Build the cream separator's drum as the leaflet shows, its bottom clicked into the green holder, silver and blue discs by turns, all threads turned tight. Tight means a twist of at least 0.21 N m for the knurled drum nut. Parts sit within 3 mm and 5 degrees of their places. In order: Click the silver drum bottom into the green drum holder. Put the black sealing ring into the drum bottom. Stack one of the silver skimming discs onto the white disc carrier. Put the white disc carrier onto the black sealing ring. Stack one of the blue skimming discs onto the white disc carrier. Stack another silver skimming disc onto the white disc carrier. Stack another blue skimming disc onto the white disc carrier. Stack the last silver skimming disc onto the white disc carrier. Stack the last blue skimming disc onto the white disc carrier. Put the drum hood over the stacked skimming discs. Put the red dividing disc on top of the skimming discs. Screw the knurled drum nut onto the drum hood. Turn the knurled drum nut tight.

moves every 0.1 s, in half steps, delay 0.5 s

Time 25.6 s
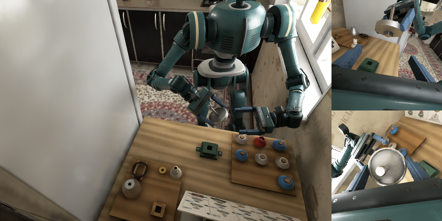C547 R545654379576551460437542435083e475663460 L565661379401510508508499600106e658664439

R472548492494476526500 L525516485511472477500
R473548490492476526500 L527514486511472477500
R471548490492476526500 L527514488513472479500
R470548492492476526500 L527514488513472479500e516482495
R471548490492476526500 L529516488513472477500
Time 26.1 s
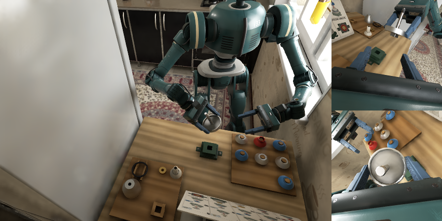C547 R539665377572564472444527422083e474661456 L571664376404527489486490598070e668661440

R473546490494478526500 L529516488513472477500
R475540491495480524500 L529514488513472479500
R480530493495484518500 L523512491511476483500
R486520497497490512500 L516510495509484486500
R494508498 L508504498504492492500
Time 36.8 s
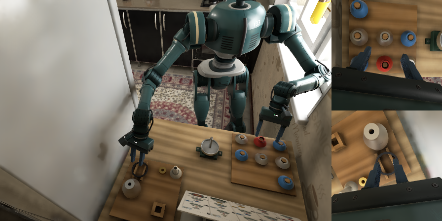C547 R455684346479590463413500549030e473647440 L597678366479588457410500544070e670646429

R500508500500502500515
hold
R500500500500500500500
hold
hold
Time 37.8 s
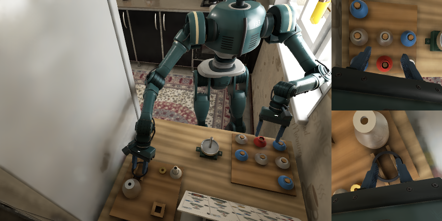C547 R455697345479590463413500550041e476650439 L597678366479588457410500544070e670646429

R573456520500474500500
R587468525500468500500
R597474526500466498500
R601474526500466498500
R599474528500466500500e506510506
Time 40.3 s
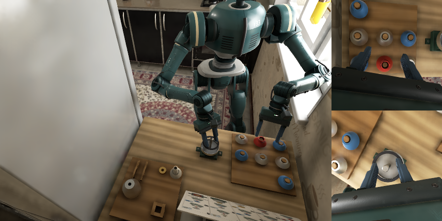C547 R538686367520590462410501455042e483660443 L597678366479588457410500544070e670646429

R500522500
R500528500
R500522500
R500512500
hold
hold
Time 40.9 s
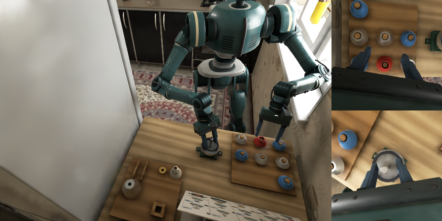C547 R538689367520590462410501456042e483661445 L597678366479588457410500544070e670646429

R500500500
R500500500500500500490 L498500502
R500500500500500500490 L487504509500506500500
R500500500502500500490 L475510519500514500500
L458518532502522500500
R500496500 L446522541502528498500
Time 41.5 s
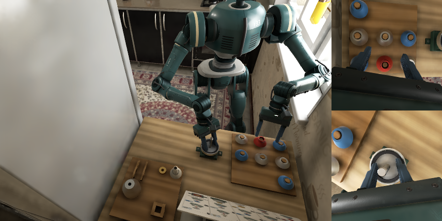C547 R538693367520590462410501456041e483662446 L597678366479588457410500544070e670646429

R500480500 L439524545500532498500
R498460500498500500507 L441522543500530500500
R492436496 L456518533502524500500
R482416491500502500500 L471512522502516500500
R467416482500506500500e496472472 L485508511500508500500
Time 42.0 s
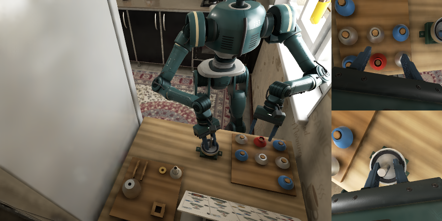C547 R538693367520591462410501456030e483662446 L591680370475588460415500552070e668647429

R454430471498514500500
R436448460494526502500
R420466455492534502500
R421494453492536500500
R417506449492538500500
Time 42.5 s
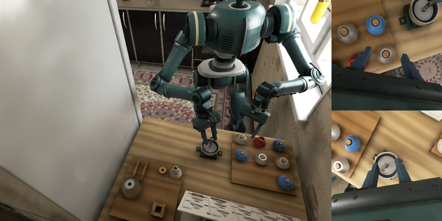C547 R535677365520590461410501457037e482658442 L578685380467589468430500571070e663650429

R411516449492538500500
R409524449492536500500
R420536455494530500500
R436546464496522500500
R457546475496512502500
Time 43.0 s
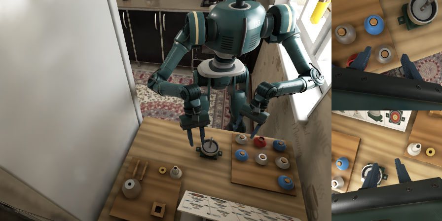C547 R517668355509588453402500481037e479653439 L578686381467589468430500572070e663650429

R479538487498504502500
R494522496
R498508500
hold
R500500500
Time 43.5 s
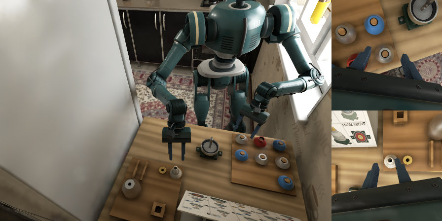C547 R496677343496586449400500509037e478653440 L578686381467589468430500571070e663650429

R502502498
R504514494e512510497 L498512498
R507528488 L496526496
R507542488 L494538496
R504548492 L494544496
R502544498 L498540498
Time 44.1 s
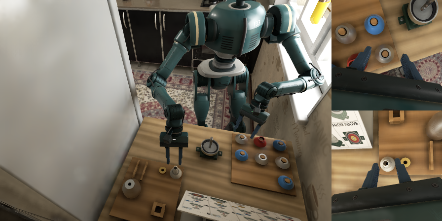C547 R494681342495585448400500509037e478654441 L578686381467589468430500571070e663650429

R502534500 L500530500
R502520500 L500516500
R500508500 L500508500
hold
hold
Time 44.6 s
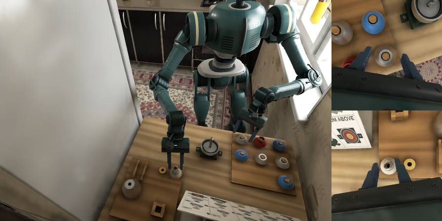C547 R495690340495585448400500509037e481657441 L577693380467589468430500571070e662653430

R500498500500500500476 L500498500500500500482
R500500500
L500500498
hold
hold
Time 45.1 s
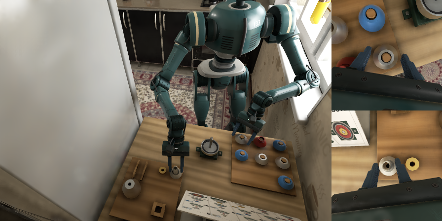C547 R496694340495585448400500509037e482658441 L577697380467589468430500571070e662654431

L500500500500500500494
R500500500500500500492
hold
hold
hold
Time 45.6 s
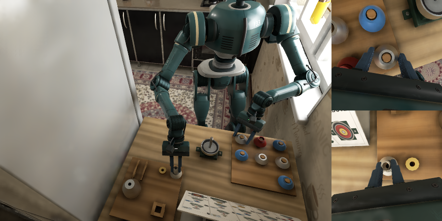C547 R496694340495585448400500509019e482658441 L577697379467589468430500571057e662654431

hold
R500482500 L500482500
R504462502500498500500 L502462498
R521444515500492500500 L511438491500502500500
R542438529500484500500 L519420483500504500500
R562438542500476500500 L528416474500506500500
R575446548500470500500 L532424470500506500500
R581452553502468500500 L528442472500504500500
R579454553502468500500e502500500 L517464483500504500500
R581450555500468500500 L509482490
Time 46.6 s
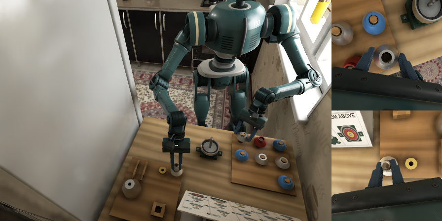C547 R498687341497585448400500506019e480656441 L578690378467589468430500572057e663651429

R581452555500468498500
R577460553502468498500
R571474546502472500500 L500500500
R552494533500482500500
R531512520500492500500
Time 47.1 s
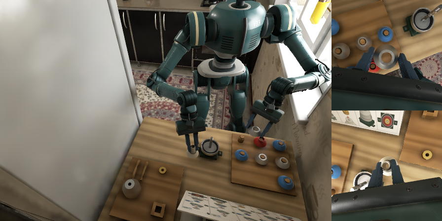C547 R517672354510585448402499480019e478655442 L584672372465588469434500575057e666642425

R514514509
hold
hold
R500516500
R500532500
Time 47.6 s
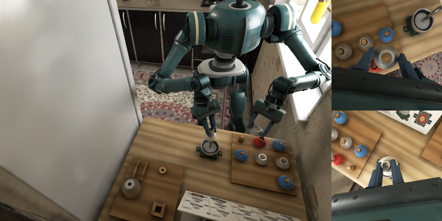C547 R536664366522585453410499457019e480655440 L585671372465588469434500575057e667641425

R500538500
R500536500
R500540500
R500546502
R500552502
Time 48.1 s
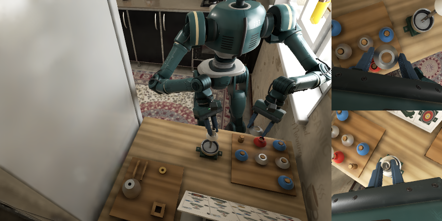C547 R537667367523585453410499456019e480656441 L585671372465588469434500575057e667641425

R500556502e505520522
R500544502
R502530502
R500516502
hold
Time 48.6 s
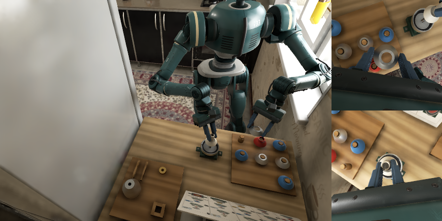C547 R537678367522585453410499456019e480659446 L585671372465588469434500575057e667641425

hold
R500500500500500500500
hold
hold
hold
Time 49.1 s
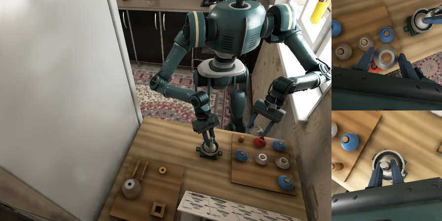C547 R537688367522585453410499456019e480662450 L585671372465588469434500575057e667641425

R500500500500500500517
hold
R500502502
hold
R500500500 L494500500
L478500499500502500500
R500492500500500500540 L458500500498504498500
R498476504500498500540 L434498500498506498500
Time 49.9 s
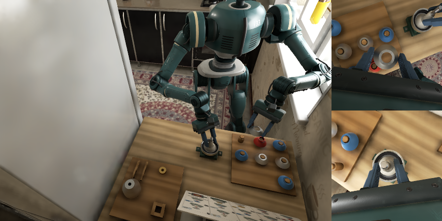C547 R537688367523585453410499456033e480663450 L585671372465588469434500575057e667641425

R492454508500500500540 L416498499498508500500
R481432511502502500540 L406500499498508500500
R466422500500506500533 L404500498498508500500
R441434473498514500500 L408498499498508500500
R425454448498522500500 L420500499498508500500
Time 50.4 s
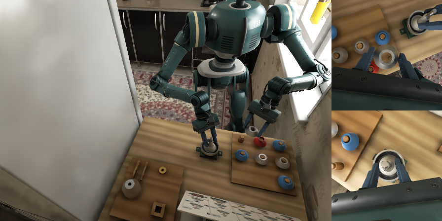C547 R537687368523585453410499456042e480662450 L578672371465589469436501577057e663641424

R420476433498526500500 L444500499498506502500
R418490425496526500500 L466500500500504502500
R416498425496524500500 L486500499
R412502431496524500500
R408506435496526500500
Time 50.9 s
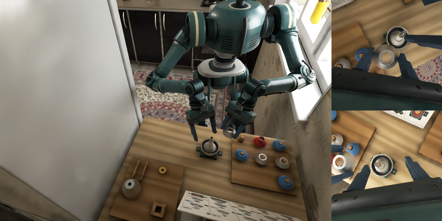C547 R527670365519585451407499463087e476656446 L554671371463589471442502581057e642638419

R405512440494526500500e507494486
R403516446494526502500
R401520450496526502500
R398522456496526502500
R400528462496526500500
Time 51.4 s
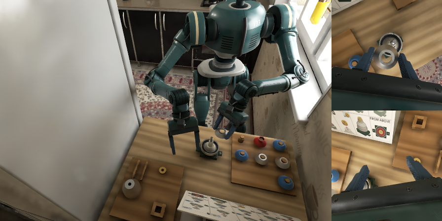C547 R504668346508583445401499485088e475651442 L547671371462588472444502583057e635637418

R396530468494526500500
R399530472496524502500
R401530474496522502500
R415528479496520502500
R437522486498514502500
